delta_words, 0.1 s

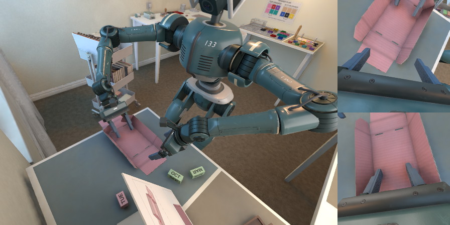R -142 578 499, 47 75 -46, -70 0 -72, 57. L 15 538 403, -53 81 27, 45 -1 89, 110. Base. Camera 1375, 6 67 74, 100 -9 0

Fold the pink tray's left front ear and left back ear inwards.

R down 12 away 1 tipaway 1 open 1 L left 1 down 2 near 1 tipaway 0 B500500500
